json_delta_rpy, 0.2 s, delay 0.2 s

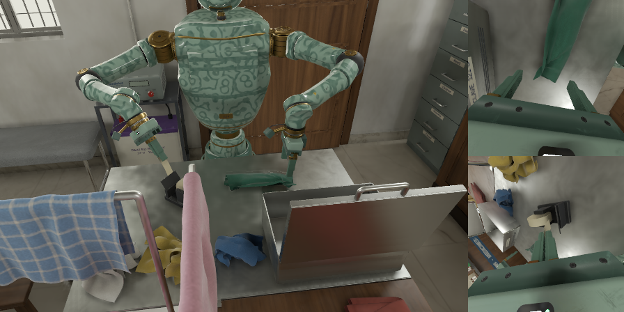R 533 -207 154, 37 49 -79, -46 -64 -61, 2. L 521 206 97, 1 -9 -100, -100 -2 -1, 89. Base. Camera 1381 25 769, -81 0 -59, 3 100 -3

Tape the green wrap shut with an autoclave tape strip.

{"right": {"position": {"x": -1.7, "y": -0.6, "z": 3.7}, "grip": 0.00}}
